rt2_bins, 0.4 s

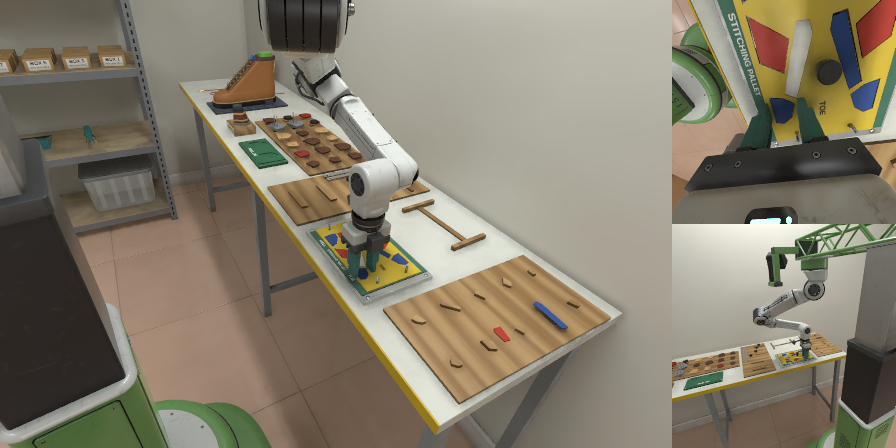R 468 -27 880, 0 0 -100, 99 -11 0, 37. Base. Camera 20 -512 1450, 50 66 -57, 82 -57 5

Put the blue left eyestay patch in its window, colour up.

0 136 117 149 128 128 128 195 128 128 128
